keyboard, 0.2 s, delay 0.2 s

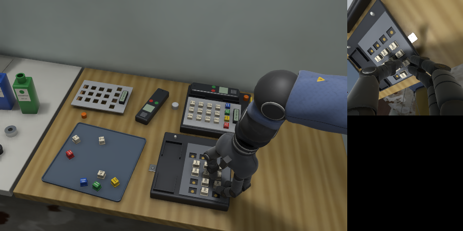R 164 739 503, -14 98 15, 63 20 -75, 18, tips 0 -21 177, 15 21 179, -15 19 178. Base. Camera 806, 4 71 70, 100 -6 0

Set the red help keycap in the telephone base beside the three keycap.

> a22 r4 w6 k1 e2 l1 x1
